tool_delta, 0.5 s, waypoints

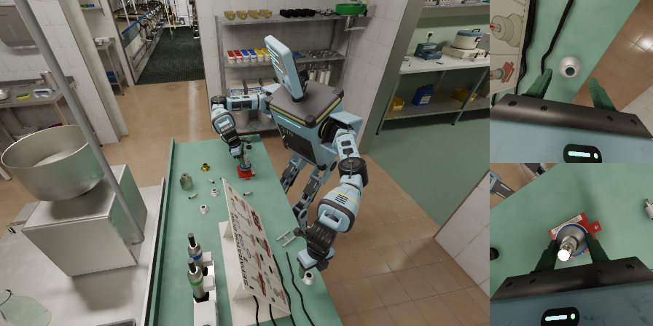R -20 803 1020, 37 93 -3, -8 0 -100, 53. L 215 817 412, 1 100 0, 92 -1 40, 70. Base. Camera 875, -2 62 78, 100 2 0

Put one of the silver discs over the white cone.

R497499506500500500490 L501499511 B500500500
